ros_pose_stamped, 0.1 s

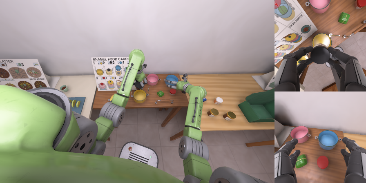R 683 -110 149, 71 41 -58, 50 -87 0, 121, tips 18 -68 147, 18 68 147, -18 68 147, -18 -68 147. L 525 154 201, 9 -3 -100, -33 -94 0, 39, tips 19 27 146, 18 -27 146, -18 -29 146, -18 28 147. Base. Camera 101 22 783, 52 18 -84, 32 -95 0
right_pose: {position: {x: 0.6834, y: -0.1104, z: 0.1495}, orientation: {x: -0.857, y: -0.230, z: -0.446, w: 0.118}}
right_gripper: {position: 0.1208}
right_thumb: {thumb_x: 0.0184, thumb_y: -0.0684, thumb_z: 0.1467}
right_index: {index_x: 0.0184, index_y: 0.0684, index_z: 0.1468}
right_middle: {middle_x: -0.0184, middle_y: 0.0684, middle_z: 0.1468}
right_ring: {ring_x: -0.0184, ring_y: -0.0684, ring_z: 0.1468}
left_pose: {position: {x: 0.5249, y: 0.1539, z: 0.2007}, orientation: {x: 0.984, y: -0.170, z: 0.044, w: 0.006}}
left_gripper: {position: 0.0388}
left_thumb: {thumb_x: 0.0187, thumb_y: 0.0273, thumb_z: 0.1462}
left_index: {index_x: 0.0184, index_y: -0.0274, index_z: 0.1465}
left_middle: {middle_x: -0.0184, middle_y: -0.0285, middle_z: 0.1464}
left_ring: {ring_x: -0.0184, ring_y: 0.0282, ring_z: 0.1465}
base: {forward: 0.0000, left: 0.0000, turn_left: 0.000}

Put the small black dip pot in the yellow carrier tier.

right_pose: {position: {x: 0.6832, y: -0.1103, z: 0.1497}, orientation: {x: -0.857, y: -0.230, z: -0.446, w: 0.118}}
right_gripper: {position: 0.1209}
right_thumb: {thumb_x: 0.0184, thumb_y: -0.0688, thumb_z: 0.1470}
right_index: {index_x: 0.0184, index_y: 0.0687, index_z: 0.1467}
right_middle: {middle_x: -0.0184, middle_y: 0.0687, middle_z: 0.1467}
right_ring: {ring_x: -0.0184, ring_y: -0.0687, ring_z: 0.1467}
left_pose: {position: {x: 0.5274, y: 0.1428, z: 0.1888}, orientation: {x: 0.984, y: -0.172, z: 0.048, w: 0.007}}
left_gripper: {position: 0.0239}
left_thumb: {thumb_x: 0.0184, thumb_y: 0.0182, thumb_z: 0.1437}
left_index: {index_x: 0.0184, index_y: -0.0145, index_z: 0.1431}
left_middle: {middle_x: -0.0184, middle_y: -0.0148, middle_z: 0.1430}
left_ring: {ring_x: -0.0184, ring_y: 0.0152, ring_z: 0.1431}
